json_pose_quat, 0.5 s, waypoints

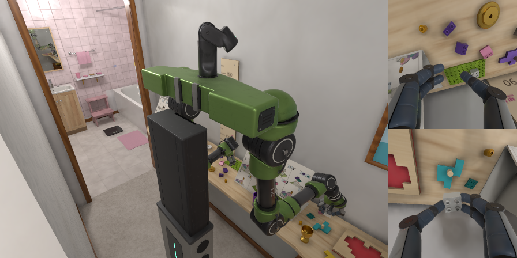R 541 -325 964, 25 14 -96, -26 96 7, 25, tips 0 -21 144, 12 22 146, -12 22 146. L 468 292 973, 25 4 -97, 34 93 13, 31, tips 0 24 145, 12 -24 147, -12 -24 147. Base. Camera -439 -546 1893, 52 71 -47, 79 -61 -5
{"right": {"position": [0.541, -0.325, 0.964], "rotation": [0.134, -0.123, 0.982, 0.052], "gripper": 0.025, "thumb": [0.000, -0.021, 0.144], "index": [0.012, 0.022, 0.146], "middle": [-0.012, 0.022, 0.146]}, "left": {"position": [0.468, 0.292, 0.973], "rotation": [0.120, 0.178, 0.976, 0.043], "gripper": 0.031, "thumb": [0.000, 0.024, 0.145], "index": [0.012, -0.024, 0.147], "middle": [-0.012, -0.024, 0.147]}, "base": [0.000, 0.000, 0.000]}

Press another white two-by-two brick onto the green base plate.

{"right": {"position": [0.422, -0.151, 1.010], "rotation": [0.243, -0.106, 0.957, 0.113], "gripper": 0.010, "thumb": [0.000, 0.003, 0.133], "index": [0.012, -0.001, 0.138], "middle": [-0.012, -0.001, 0.138]}, "left": {"position": [0.469, 0.292, 0.972], "rotation": [0.120, 0.181, 0.975, 0.044], "thumb": [0.000, 0.024, 0.146]}}
